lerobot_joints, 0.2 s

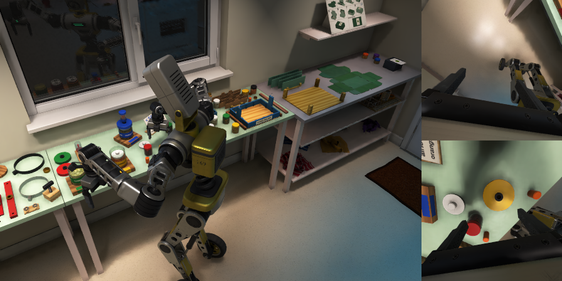R joints 83 66 -97 124 -100 80 -43, 349 -249 103, 0 1 -100, -98 -21 0, 110. L joints 52 121 -29 126 -59 99 -162, 222 413 335, 0 0 -100, 0 -100 0, 110. Torso joints 410. Base. Camera -498 1076 1307, 29 -73 -62, -93 -38 1
{"right_j1.pos": 82.8, "right_j2.pos": 65.6, "right_j3.pos": -97.3, "right_j4.pos": 124.3, "right_j5.pos": -100.2, "right_j6.pos": 80.0, "right_j7.pos": -42.6, "right_grip.pos": 100, "left_j1.pos": 51.7, "left_j2.pos": 121.1, "left_j3.pos": -29.2, "left_j4.pos": 126.0, "left_j5.pos": -59.0, "left_j6.pos": 99.1, "left_j7.pos": -162.4, "left_grip.pos": 100, "t1.pos": 410.4, "forward.pos": 0.0, "left.pos": 0.0, "turn_left.pos": 0.0}

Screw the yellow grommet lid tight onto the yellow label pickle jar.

{"right_j1.pos": 79.3, "right_j2.pos": 71.7, "right_j3.pos": -99.7, "right_j4.pos": 125.5, "right_j5.pos": -104.4, "right_j6.pos": 75.7, "right_j7.pos": -55.4, "right_grip.pos": 100, "left_j1.pos": 51.6, "left_j2.pos": 121.0, "left_j3.pos": -29.1, "left_j4.pos": 126.0, "left_j5.pos": -59.1, "left_j6.pos": 99.0, "left_j7.pos": -162.3, "left_grip.pos": 100, "t1.pos": 410.4, "forward.pos": 0.0, "left.pos": 0.0, "turn_left.pos": 0.0}
